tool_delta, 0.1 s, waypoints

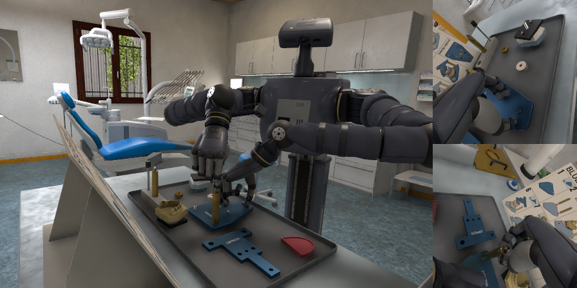R 8 215 580, 0 100 0, -20 0 -98, 2, tips 10 34 124, 19 59 126, 7 45 69, -10 41 62, -21 41 57. L 64 298 678, 0 100 0, 99 0 -17, 39, tips 15 -20 124, 24 -74 125, 6 -75 125, -10 -40 66, -22 -39 59. Camera 330, 1 20 98, 100 -3 0

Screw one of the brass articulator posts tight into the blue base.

R499501501500500501498t508505498i497496498m500500499r500500500l500500500 L499502511500500499502t500503501i500499500m501500500r500500500l500500500
